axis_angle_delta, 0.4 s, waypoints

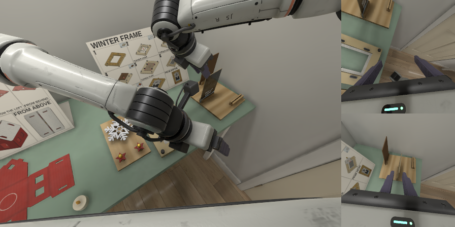R 560 -154 996, 39 -52 -76, -81 -59 -1, 30. L 310 -123 908, 12 -54 -83, -56 -73 39, 117. Base. Head -4 52. Camera 145 -4 1283, 62 -4 -79, -7 -100 0

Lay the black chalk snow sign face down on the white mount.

right position: 1.6 -3.0 -3.8; rotation: -0.53 0.14 -0.84 1.1
left position: -0.4 -0.2 0.0; rotation: -0.45 -0.37 -0.81 2.3
base: 0.0 0.0 0.0
head: -0.1 0.0
